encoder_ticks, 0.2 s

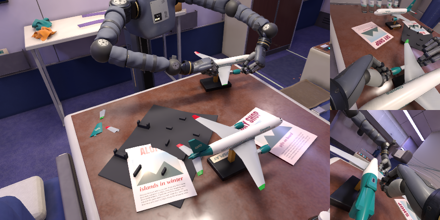R joints 74 54 -100 104 34 8 39, 549 -74 835, 33 55 -77, 39 66 64, 0, tips 16 43 122, 24 51 125, 5 48 124, -10 41 60, -22 40 55. L joints 74 23 -78 51 116 -66 0, 629 58 823, -53 -44 -72, -79 57 24, 0, tips 15 -42 123, 24 -51 125, 5 -49 125, -10 -41 60, -22 -40 54. Torso joints 587. Base. Camera 1138 -937 1444, -58 52 -62, 70 71 -7
2892,2664,908,3235,2435,2145,2493,0,16,43,122,24,51,125,5,48,124,-10,41,60,-22,40,55,2895,2311,1164,2628,3369,1300,2043,0,15,-42,123,24,-51,125,5,-49,125,-10,-41,60,-22,-40,54,587,0,0,2048

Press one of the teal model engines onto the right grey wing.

2891,2652,913,3227,2437,2139,2493,0,15,44,123,24,49,125,5,50,125,-10,41,60,-21,40,55,2893,2310,1163,2637,3365,1306,2051,0,15,-44,123,24,-49,125,6,-49,125,-10,-41,60,-21,-40,54,587,0,0,2048
